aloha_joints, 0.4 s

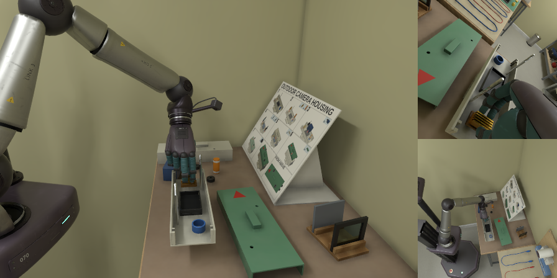R joints -68 34 -20 92 -18 76 130, 388 289 84, -1 5 -100, 29 -96 -5, 18, tips 15 28 124, 24 62 125, 5 62 124, -10 43 56, -22 41 51. Torso joints 647. Base. Camera 577 -389 455, -18 92 -35, 98 19 0
[-1.183, 0.589, -0.343, 1.611, -0.317, 1.320, 2.277, 0.19, 0.015, 0.028, 0.124, 0.024, 0.062, 0.125, 0.005, 0.062, 0.124, -0.010, 0.043, 0.056, -0.022, 0.041, 0.051, 0.647, 0.000, 0.000, 0.000]

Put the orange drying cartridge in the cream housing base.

[-1.260, 0.543, -0.296, 1.551, -0.400, 1.368, 2.159, 0.46, 0.015, 0.016, 0.124, 0.024, 0.076, 0.125, 0.006, 0.076, 0.125, -0.010, 0.041, 0.062, -0.022, 0.039, 0.056, 0.647, 0.000, 0.000, 0.000]
